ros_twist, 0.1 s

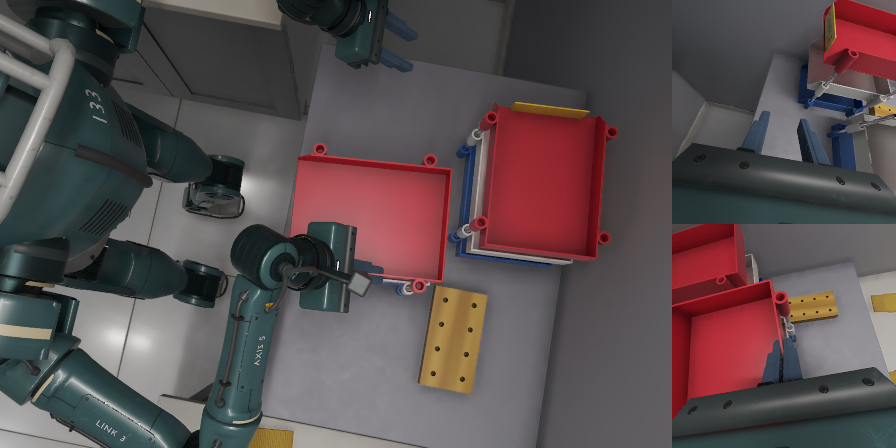R 496 -68 233, 64 6 -77, 8 -100 0, 2. L 486 277 202, 72 2 -69, 4 -100 0, 40. Base. Camera 453 -116 1100, -2 12 -99, 98 19 0

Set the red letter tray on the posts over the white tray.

right_twist: {linear: {x: 0.003, y: -0.004, z: -0.040}, angular: {x: -0.01, y: -0.04, z: 0.00}}
right_gripper: {position: 0.000}
left_twist: {linear: {x: 0.000, y: 0.000, z: 0.000}, angular: {x: 0.00, y: 0.00, z: 0.00}}
left_gripper: {position: 0.040}
cmd_vel: {linear: {x: 0.000, y: 0.000}, angular: {z: 0.00}}
